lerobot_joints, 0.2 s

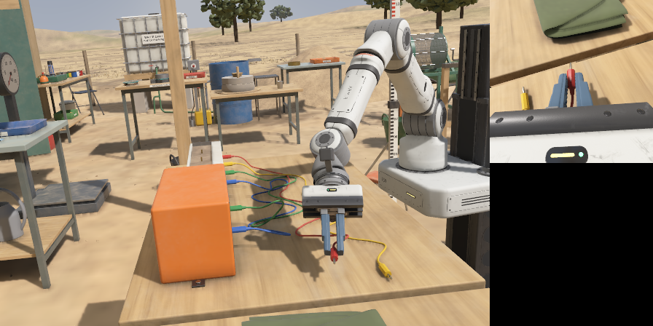R joints -40 46 83 -91 -23 -106, 610 565 56, 30 75 -59, 93 -37 0, 11. Torso joints 370. Camera 898 1251 431, -19 -94 -27, -97 22 -8
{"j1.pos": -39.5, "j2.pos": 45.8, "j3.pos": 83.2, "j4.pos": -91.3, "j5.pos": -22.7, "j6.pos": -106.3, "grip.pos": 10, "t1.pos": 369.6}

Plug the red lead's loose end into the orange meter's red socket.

{"j1.pos": -41.6, "j2.pos": 42.9, "j3.pos": 85.4, "j4.pos": -88.3, "j5.pos": -12.5, "j6.pos": -102.1, "grip.pos": 0, "t1.pos": 369.6}
